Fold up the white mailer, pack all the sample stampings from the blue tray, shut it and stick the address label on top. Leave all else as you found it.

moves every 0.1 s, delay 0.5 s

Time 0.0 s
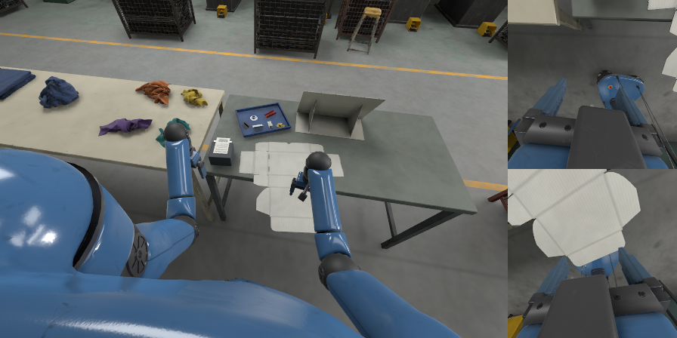C555 R551691349500600500595500467094e553643270 L434682372500600500595500468094e447647297 E519555

hold
B500500497
B500500490
B500500480
B500500469
B500500460
B500500452
B500500443
B500500436
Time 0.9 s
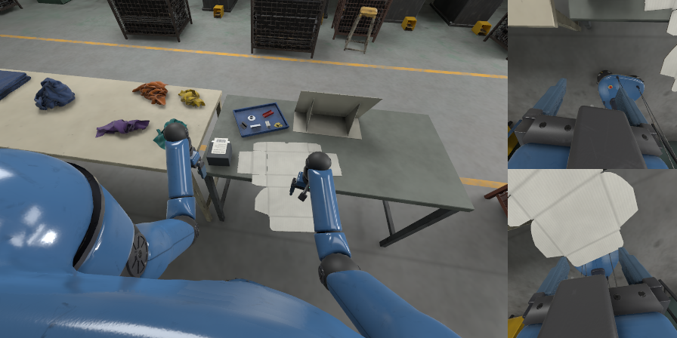C555 R552691349500600500595500467094e553643270 L435682372500600500595500468094e447647296 E519555

B500500431
B500500427
B500500423
B500500422
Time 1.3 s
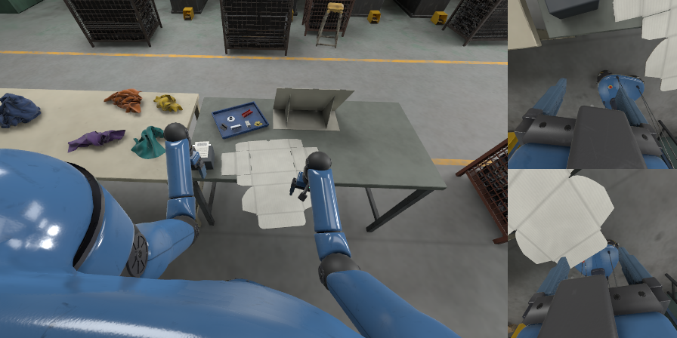C555 R551691349500600500595500467094e554643270 L434682372500600500595500468094e447647297 E519555

B500500421
B500500422
B500500425
B500500429
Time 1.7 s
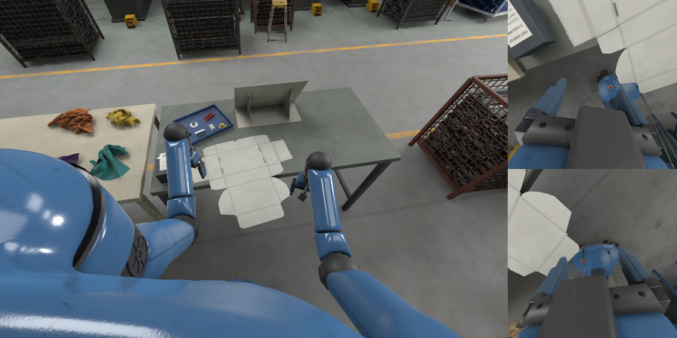C555 R551691349500600500595500467094e552643271 L434682372500600500595500467094e445647295 E519555

B500500433
B500500440
B500500447
B500500455
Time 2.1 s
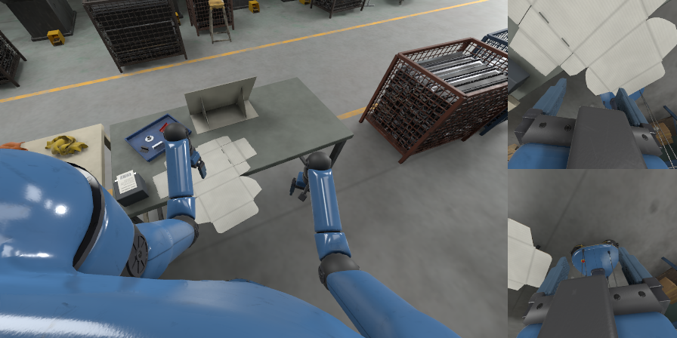C555 R551691349500600500595500467094e552643271 L434682372500600500595500467094e445647295 E519555

B500500465
B500500475
B500500484
hold
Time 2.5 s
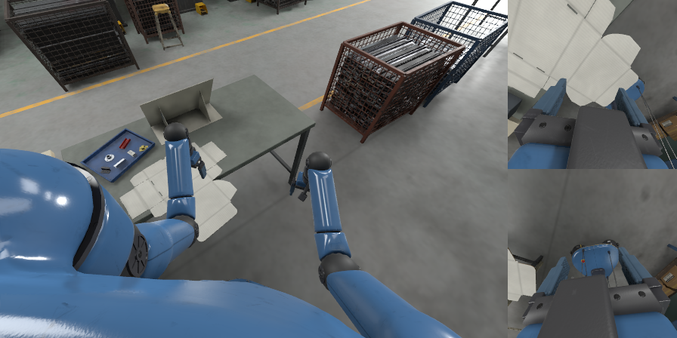C555 R551691349500600500595500467094e552643271 L434682372500600500595500468094e445647296 E519555

hold
B500500500
E490502
E466505
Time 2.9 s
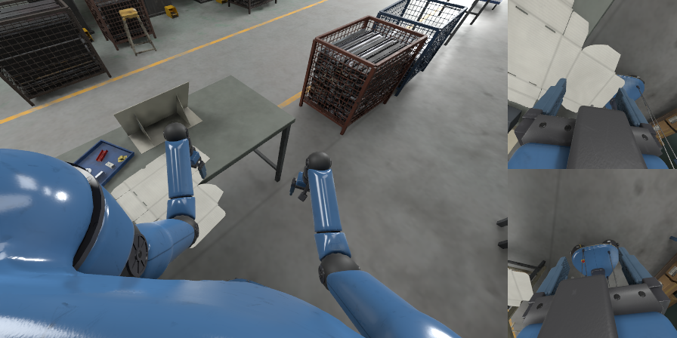C555 R551691349500600500595500467094e553643270 L434682372500600500595500468094e446647297 E519555

E440509
E428511
E438510
hold
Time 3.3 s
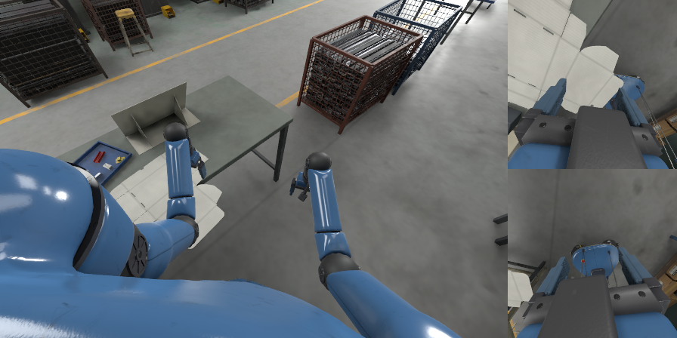C555 R551691349500600500595500468094e554643270 L434682372500600500595500468094e447647297 E519555

hold
hold
hold
hold
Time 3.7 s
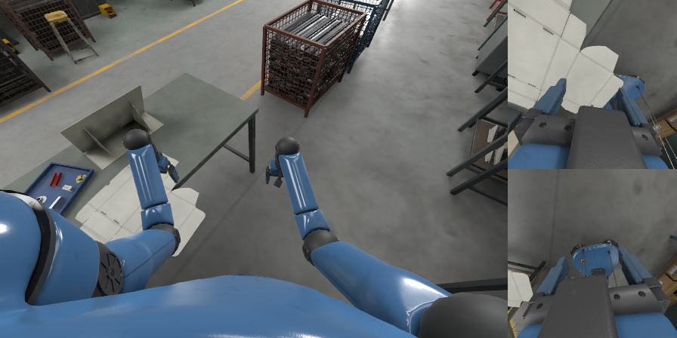C557 R522691359500600500600500491094e543643282 L403681353500600500600500491094e433646283 E505557

hold
hold
hold
B501499500
B503498500
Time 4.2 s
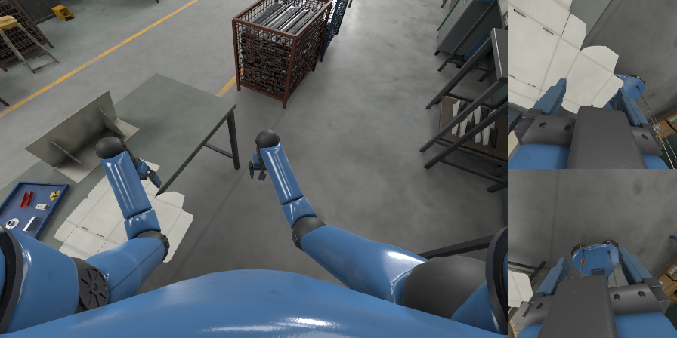C558 R510690361500600500600500500094e538643286 L392681344500600500600500500094e429646277 E500558

B505498500
B506497501
B508496501
B509495501
B511495501
B512494501
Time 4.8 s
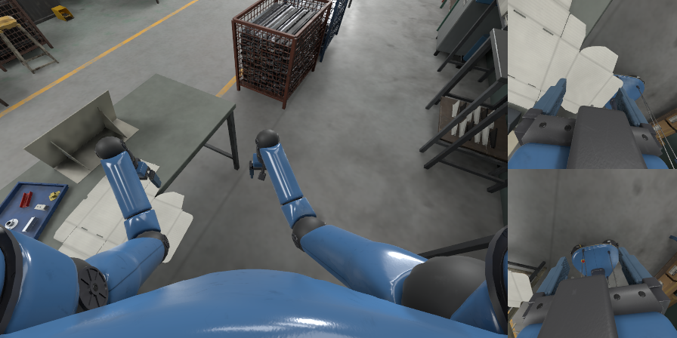C558 R511690361500600500600500500094e538643287 L392681344500600500600500500094e429646277 E500558

B514493501
B515492501
B517491501
B518491501
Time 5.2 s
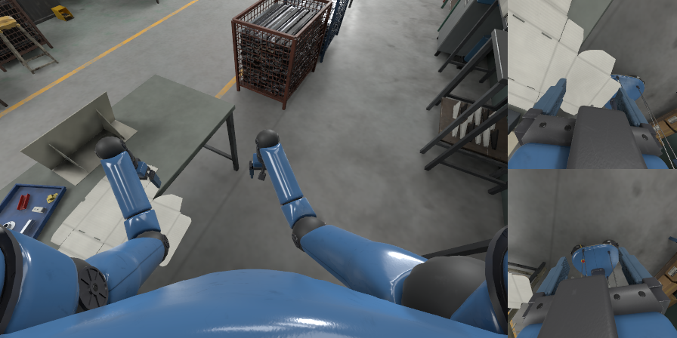C558 R511690361500600500600500500094e538643286 L392681344500600500600500500094e429646276 E500558

B519490502
R500500500 B520489502
B522488502
B524488502
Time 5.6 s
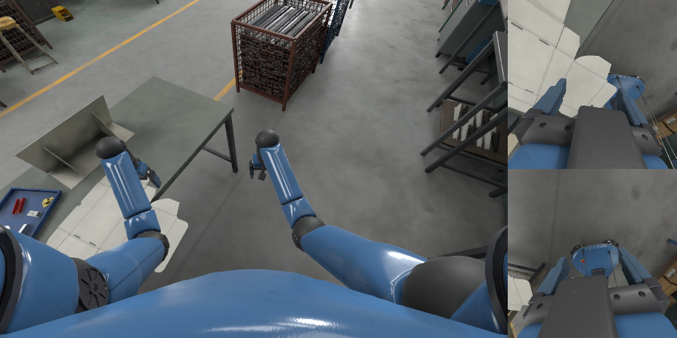C558 R511690361500600500600500500094e538643287 L392681344500600500600500500094e429646277 E500558

B525488502
B526487502
B527486502
B528485502
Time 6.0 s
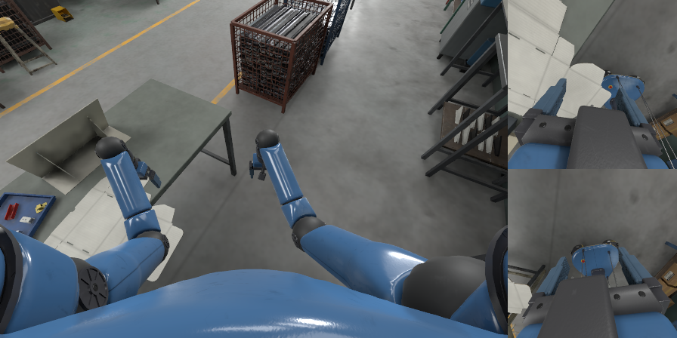C558 R511690361500600500600500500094e538643285 L392681344500600500600500500094e428646276 E500558

B529485503
B530485503
B531484502
B532483502
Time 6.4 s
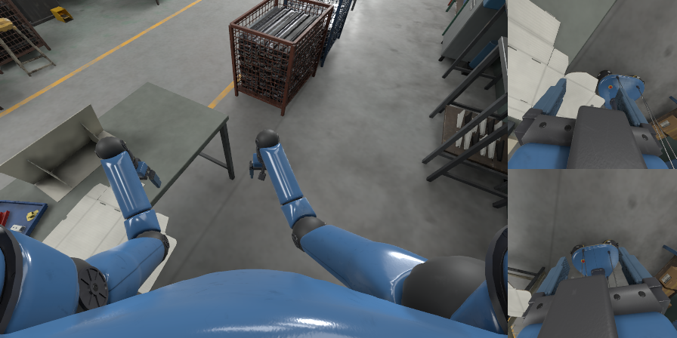C558 R511690361500600500600500500094e538643285 L392681344500600500600500500094e428646275 E500558

B533483503
B533483503
B534482503
B535482503
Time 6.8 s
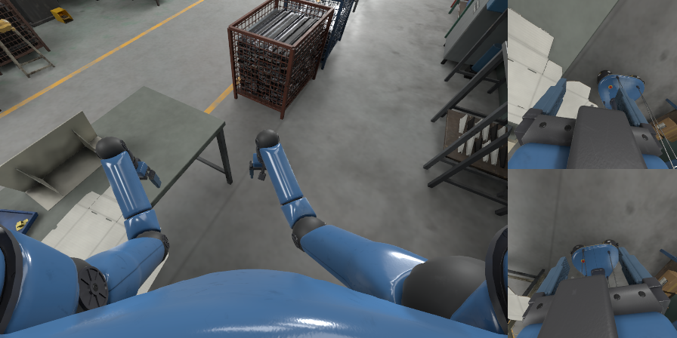C558 R510690361500600500600500500094e537643285 L392681344500600500600500500094e428646276 E500558

B536482503
B536482503
B537481503
B537481503
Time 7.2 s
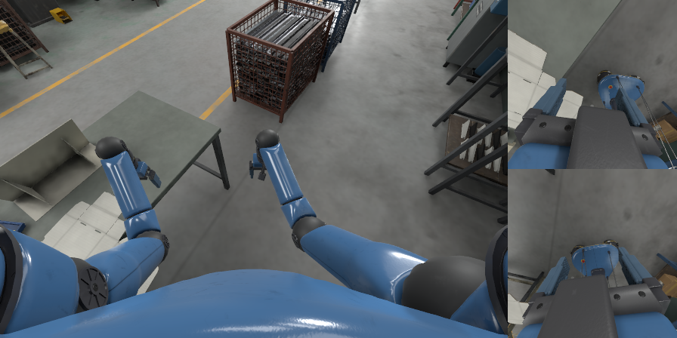C558 R510690360500600500600500500094e537643284 L392681344500600500600500500094e428646275 E500558

B537481503
B537481503
B538480503
B538480503
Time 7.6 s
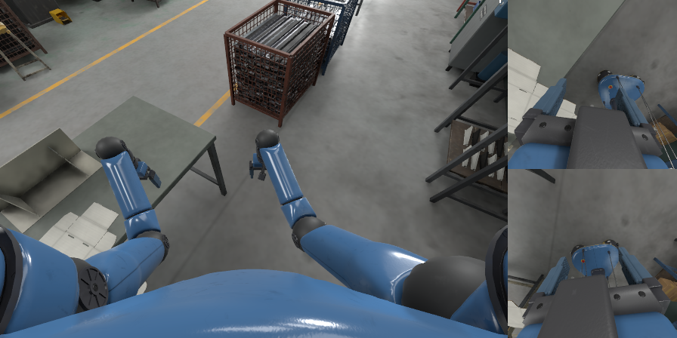C558 R510690361500600500600500500094e537643284 L392681344500600500600500500094e428646275 E500558

B538480503
B538480503
B538481503
B538481503
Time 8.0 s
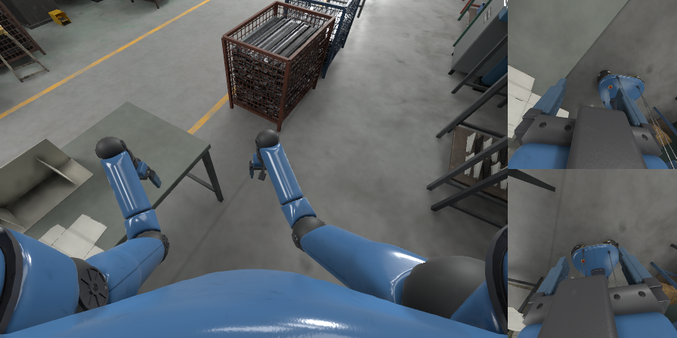C558 R510690361500600500600500500094e537643284 L392681344500600500600500500094e428646275 E500558

B538481504
B538480504
B537481503
B537481503
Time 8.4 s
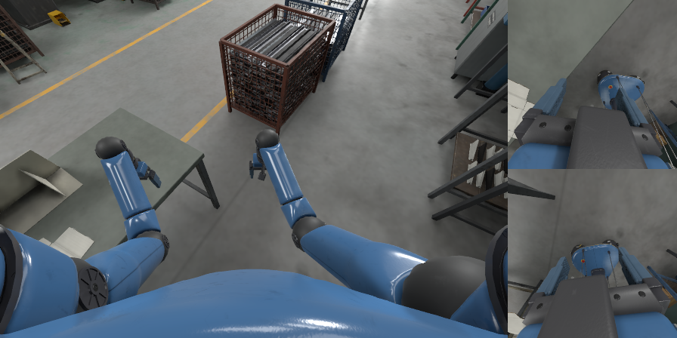C558 R510690360500600500600500500094e537643284 L392681344500600500600500500094e428646275 E500558

B537481503
B536481503
B535482503
B534482503
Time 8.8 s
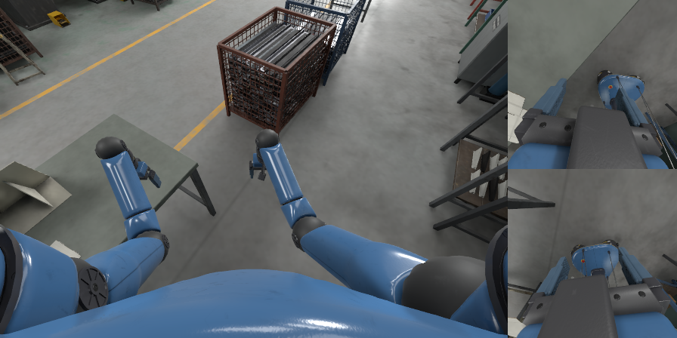C558 R511690361500600500600500500094e537643284 L392681344500600500600500500094e428646275 E500558

B534482502
B533483502
B533484503
B532484503
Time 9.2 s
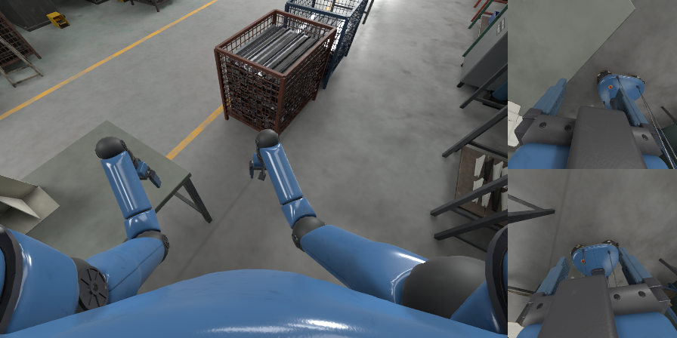C558 R510690360500600500600500500094e537643284 L392681344500600500600500500094e428646275 E500558

B531484503
B530484502
B529485502
B527486502
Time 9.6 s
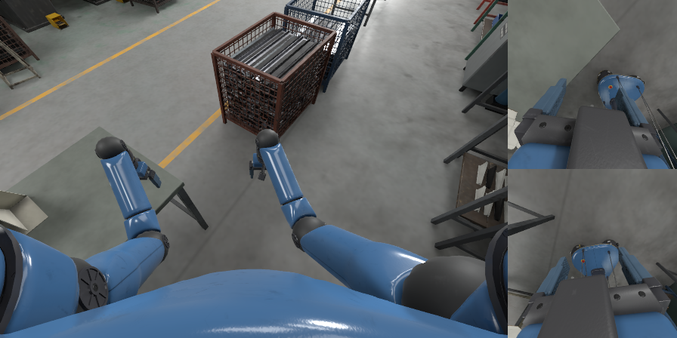C558 R510690361500600500600500500094e537643284 L392681344500600500600500500094e428646275 E500558

B526487503
B526487502
B525487502
B523488502
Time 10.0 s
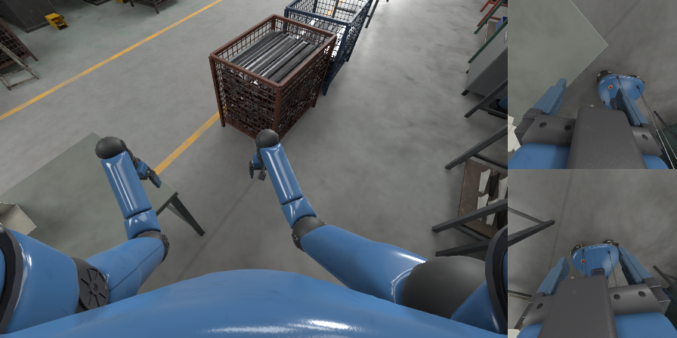C558 R511690360500600500600500500094e538643284 L392681344500600500600500500094e428646275 E500558

B521489502
B520490501
B519490502
B518491502
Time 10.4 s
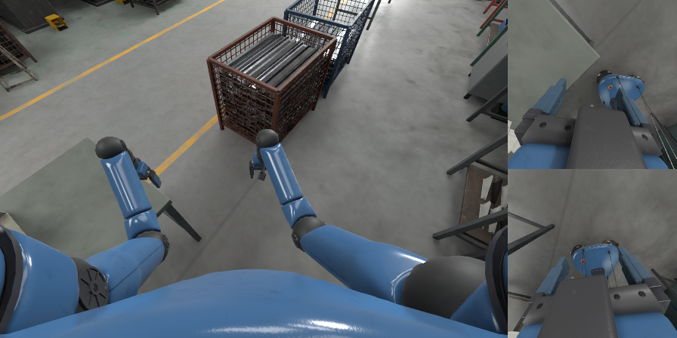C558 R511690361500600500600500500094e538643285 L392681344500600500600500500094e428646276 E500558

B516492501
B514492501
B513493501
B512494501
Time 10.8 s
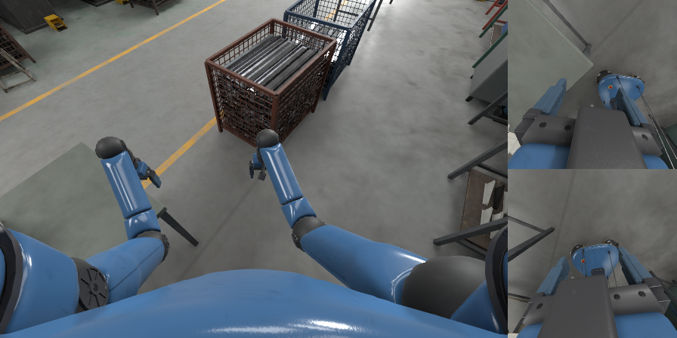C558 R510690360500600500600500500094e538643285 L392681344500600500600500500094e428646276 E500558

B510495501
B509495501
B507496500
B506497500
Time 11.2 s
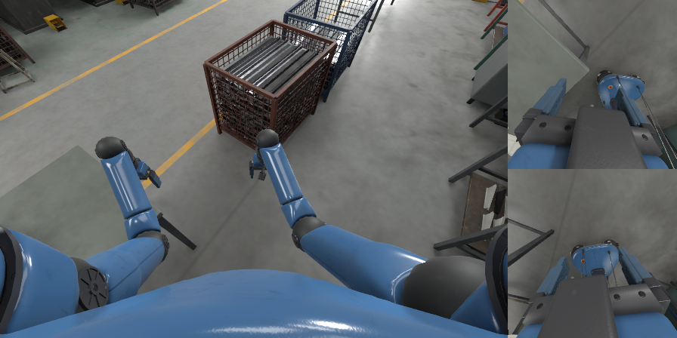C558 R511690360500600500600500500094e538643285 L392681344500600500600500500094e428646276 E500558

B504498501
L500499499
hold
B501500500
